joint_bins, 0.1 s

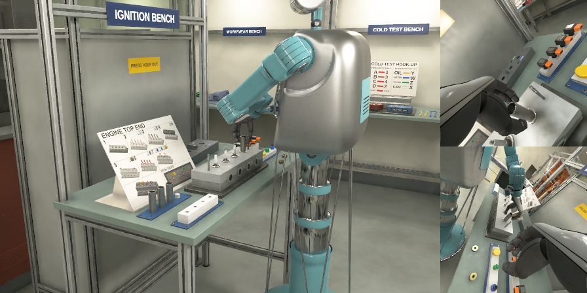R joints -36 56 45 122 97 -82 -52, 268 -400 264, 0 0 -100, 50 87 0, 22, tips 15 28 124, 24 65 126, 7 66 125. L joints 53 -3 -90 94 14 -92 82, 364 -108 144, 0 4 -100, -98 18 0, 41, tips 15 -19 124, 24 -75 126, 6 -75 125. Torso joints 451. Base. Camera -393 1513 572, 46 -85 -25, -88 -48 0

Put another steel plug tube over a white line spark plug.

128 128 128 128 128 128 128 58 128 128 128 128 128 128 128 128 128 129 128 129 129 129 127 128 111 128 128 128 128 128 128 128 128 128 128 128 128 128
